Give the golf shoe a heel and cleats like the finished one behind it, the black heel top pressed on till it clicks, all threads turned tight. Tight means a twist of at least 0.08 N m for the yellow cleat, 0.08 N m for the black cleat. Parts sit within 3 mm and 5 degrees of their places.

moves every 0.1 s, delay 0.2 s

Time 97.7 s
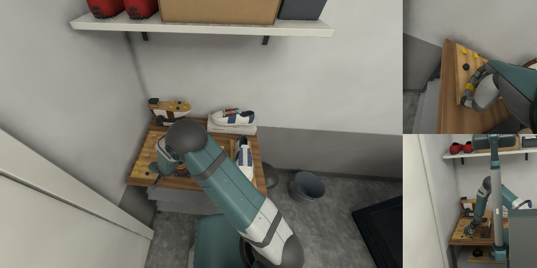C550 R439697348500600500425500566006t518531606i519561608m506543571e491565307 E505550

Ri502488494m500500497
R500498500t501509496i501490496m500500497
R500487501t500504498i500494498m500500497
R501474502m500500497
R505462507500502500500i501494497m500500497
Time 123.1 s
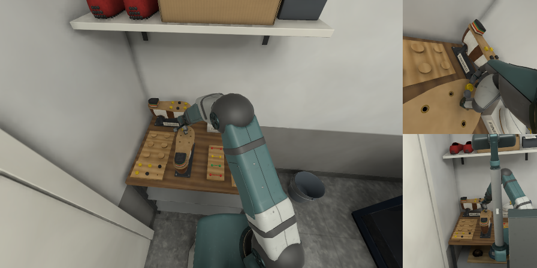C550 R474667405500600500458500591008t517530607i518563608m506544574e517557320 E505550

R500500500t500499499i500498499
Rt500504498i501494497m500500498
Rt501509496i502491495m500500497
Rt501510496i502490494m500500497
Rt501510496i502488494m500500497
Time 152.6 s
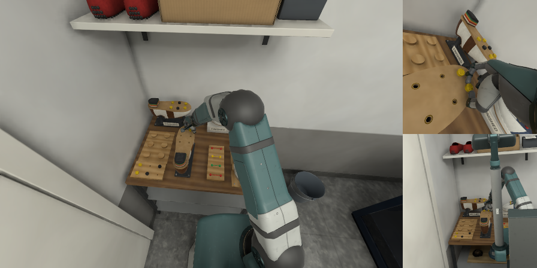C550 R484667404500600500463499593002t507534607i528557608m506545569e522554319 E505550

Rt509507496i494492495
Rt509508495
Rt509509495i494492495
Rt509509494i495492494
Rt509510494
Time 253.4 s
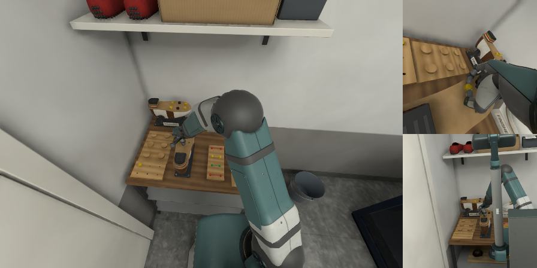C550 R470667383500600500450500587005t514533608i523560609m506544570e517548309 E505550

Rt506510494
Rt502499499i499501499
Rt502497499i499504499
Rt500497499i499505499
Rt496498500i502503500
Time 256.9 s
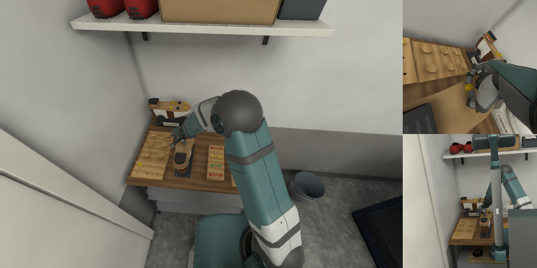C550 R470667383500600500450500587002t507535607i526559609m506544570e517548309 E505550

Rt510509495i495492494
R501501501t510509495
Rt511509495i496491495
hold
hold
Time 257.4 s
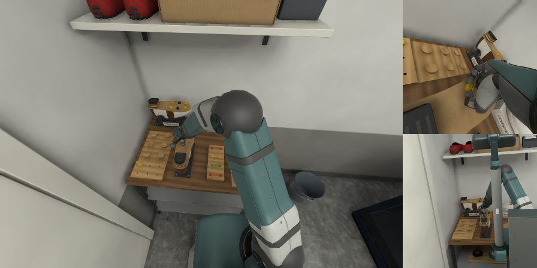C550 R470667383500600500450500587005t512533607i521561609m506544570e517548309 E505550

R500501500t506506496i499493496
Rt506500498i498500498
Rt507497499i498505499
hold
Rt502497500
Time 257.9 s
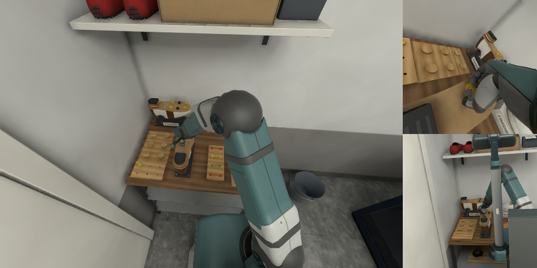C550 R470667382500600500450500587007t518531606i518563608m506544570e516548309 E505550

Rt499499500
hold
Rt501500500
Rt499499500m500500503
Rt498498500m500499505
hold
Rt499505500i501495499
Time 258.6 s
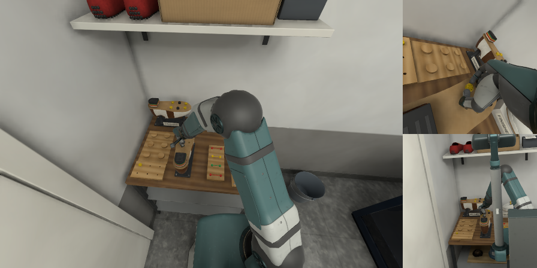C550 R470667383500600500450500587012t519528606i517566608m506544571e517548309 E505550

Rt500505500
Ri501495500
Rt500498500i500495500
Rt500500499i500498499
Rt501505497i501495496m500500497
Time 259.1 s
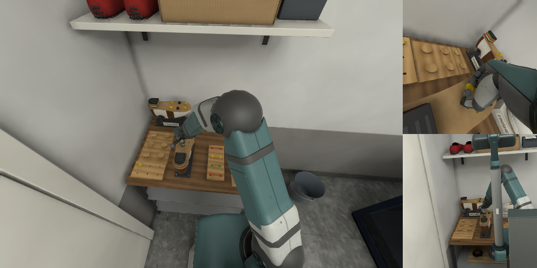C550 R470667383500600500450500587007t517530607i518561608m506543574e517548309 E505550

Rt501510495i502492494
Rt501504499i501496499m500500502
Rt500496501i500504501m500500505
Rt499495501i501504501m500501506
Rt495496500i505503500m500501504
Rt490499500i509499500m500501503
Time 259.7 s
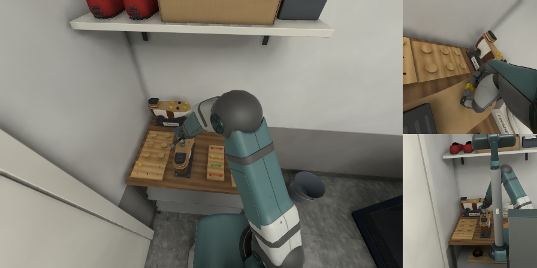C550 R470667383500600500450500587010t518529606i518564608m506543577e517548309 E505550

Rt488502500i511496500
Rt491504500i507496500m500501502
Rt498507499i501494499
Rt504510498i495490497m500501502
Rt507512497i493488496
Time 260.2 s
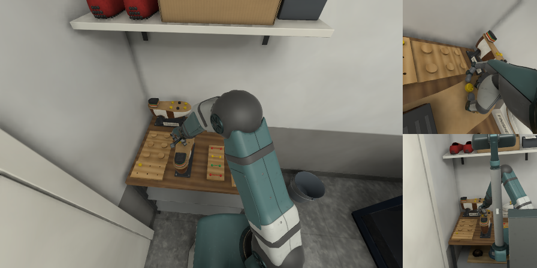C550 R470667383500600500450500587007t505530606i530561608m506545580e517548309 E505550

Rt508507498i495492496
hold
Rt508507497
Rt508507496i495493495
Rt509507496
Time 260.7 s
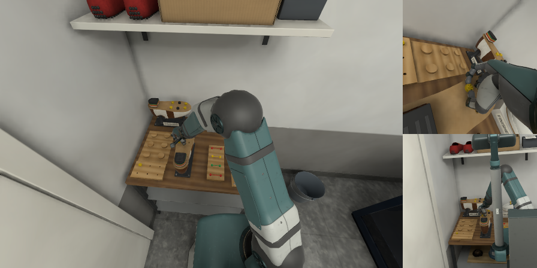C550 R470667383500600500450500587002t508534607i527557608m506545582e517548309 E505550

Ri495493495m500500501
Rt510507496i495492495
hold
Rt510507495
Rt507506496i499491495
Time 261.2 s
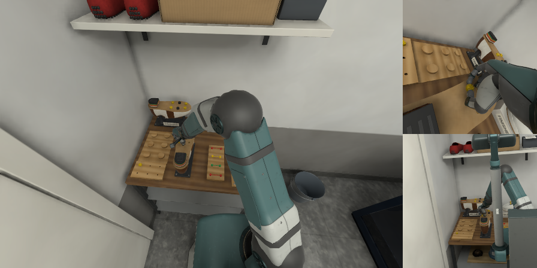C550 R470667382500600501450500586005t511533607i521561609m506545582e517548309 E505550

Rt505500498i500497497
Rt503495499i500503499
Rt503494499i500505499
R500500501t503495500
Ri499503500
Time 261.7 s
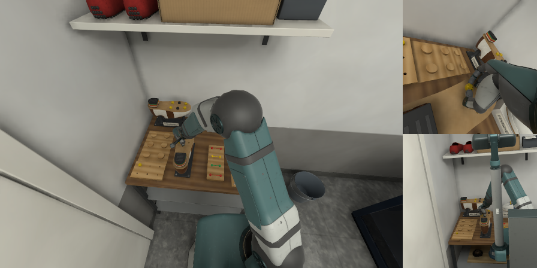C550 R470667382500600500450500587010t515529606i520563608m506545582e517548309 E505550

Rt502499500i498501500
R501500500t501500500i499500500
R501500500i500501500m500499498
Ri499502500m500498493
hold
R499497500t500498500i498503499m500499494
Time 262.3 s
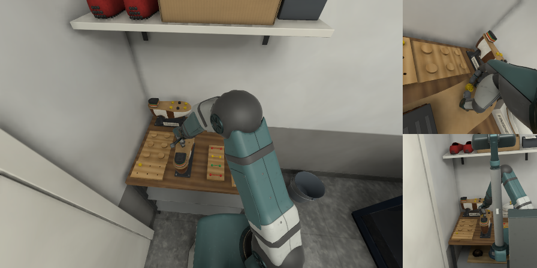C550 R470667383500600500450500587014t517527606i519566608m506545582e517548309 E505550

R493488498499499500500
R483483494499497500500t500498500
R467491489500493500500
R454503485500491500500
R448512483500490500500
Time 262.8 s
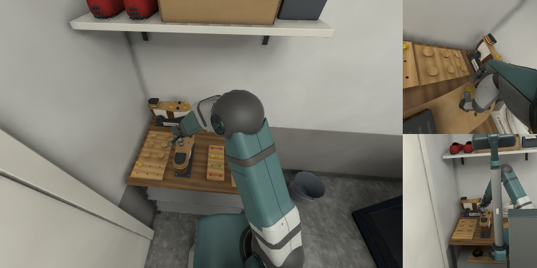C550 R465663381500600500447500585017t517525606i517570607m506543574e515547307 E505550

R448516482500490500500
R449518481500491500500
R449520482500491501500
R450523482500492501500
R451525482500492501500
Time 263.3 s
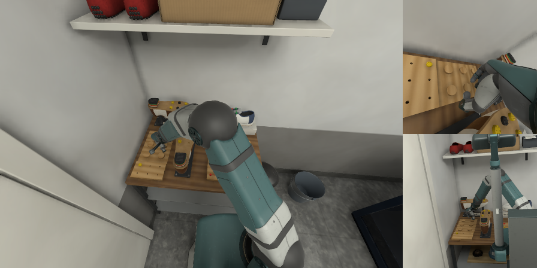C550 R439670372501600499433501574017t517525606i517570607m506543574e501556307 E505550

R453527483500492501500
R457528485500493500500
R469527488500495500500
R481522492500497501500
R491512496
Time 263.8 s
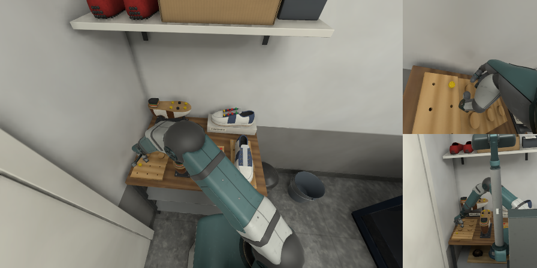C550 R415684364501600499423502564017t517525606i517570607m506543574e487572308 E505550

R497504499
hold
hold
hold
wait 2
R501509500
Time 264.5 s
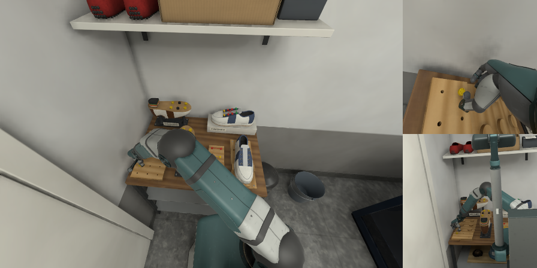C550 R411689363500600499422501563017t517525606i517570607m506543574e485575308 E505550

R501518500
R501521500
R501517500
R501510500
hold
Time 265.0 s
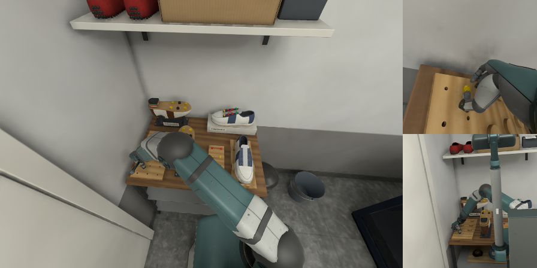C550 R411696363501600499422501563017t517525606i517570607m506543574e483580310 E505550

hold
R500500500t500505500i500496500
hold
Ri500496500
Ri500496500
Ri500496500
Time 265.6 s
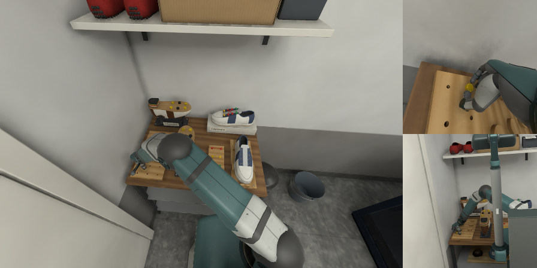C550 R411697363500600499422501563012t517528606i517567607m506543574e483581310 E505550

Rt500501500i500496500
Rt501502500i501496500
Rt501503500i501496500
Rt500500499i500499500
Rt500504498i500495498m500500498
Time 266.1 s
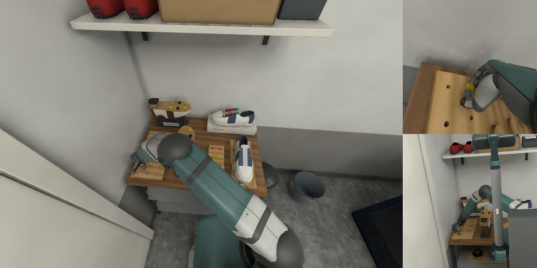C550 R411697363500600499422501563007t517530606i518562608m506543574e483581310 E505550

Rt500509496i501492495m500500497
Rt501510496i502490495m500500497
Rt501511495i502489494m500500497
Rt501508497i502492496m500500497
Rt500505498i501494498m500500497
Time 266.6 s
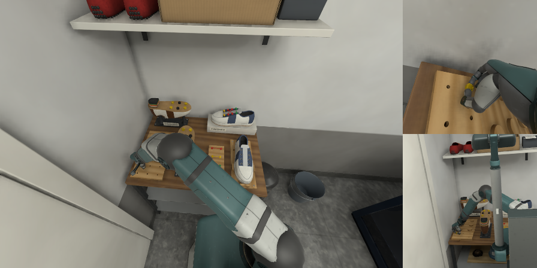C550 R411697363500600499422501563006t518531606i518561608m506543571e483581310 E505550

Rm500500497
Rm500500497
R501498500i501494497m500500497
R505488501500500500500
R510476502500501500500m500500497
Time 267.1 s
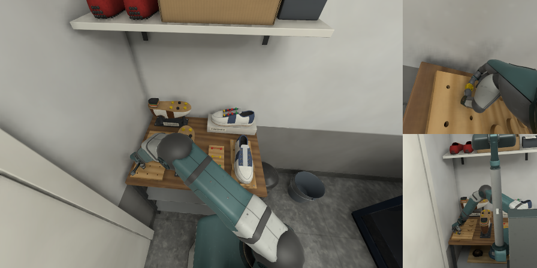C550 R411697363500600499422501563006t517531606i518561608m506543566e483580310 E505550

R522468505500503500500
R533466509500505500500
R539468511500506500500m500501499
R542470511500506500500t501506497i502492496m500502499
R543471511500507500500t501508497
